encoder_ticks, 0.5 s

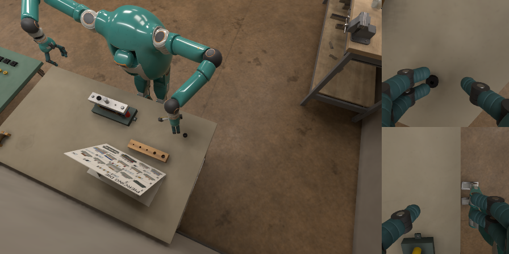R joints 72 116 -47 131 116 -88 -141, 290 -373 1069, 0 0 -100, -100 0 0, 62, tips 0 -40 145, 12 39 147, -12 39 147. L joints 81 100 -78 107 -78 76 -127, 397 441 952, -1 -1 -100, -88 -48 1, 37, tips 0 28 145, 12 -27 147, -12 -27 146. Torso joints 472. Base. Camera 780 714 1983, -36 -17 -92, -37 93 -2
2869,3367,1515,3537,3371,1048,439,62,0,-40,145,12,39,147,-12,39,147,2972,3184,1156,3269,1155,2910,608,37,0,28,145,12,-27,147,-12,-27,146,472,0,0,2048

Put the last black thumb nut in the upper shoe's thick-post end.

2869,3367,1515,3537,3371,1047,440,63,0,-40,145,12,39,147,-12,39,147,2909,3192,1132,3194,1153,2842,557,37,0,28,145,12,-27,147,-12,-27,146,472,0,0,2048
